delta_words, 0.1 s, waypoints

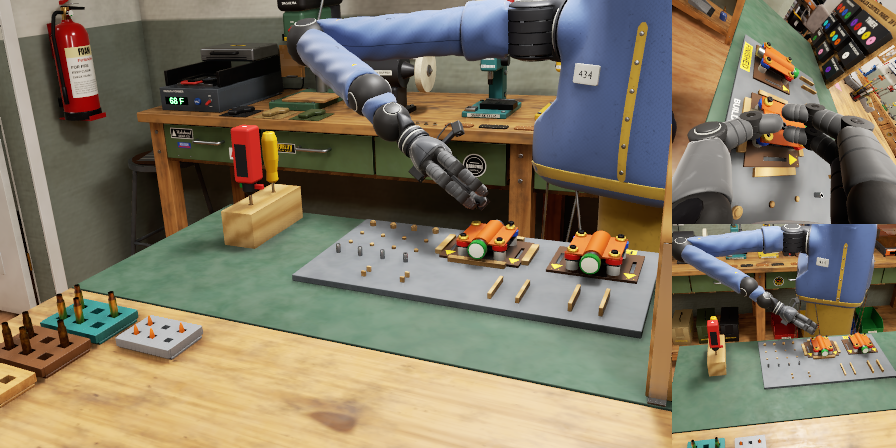R 235 422 1256, 54 42 -73, -47 -56 -68, 0, tips 0 -13 159, 15 6 159, -15 10 161. Camera 515, -2 34 94, 100 6 0

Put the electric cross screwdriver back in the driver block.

R down 18 tipnear 1 cw 1 tipright 1 open 1t500502499i500500500m500497499
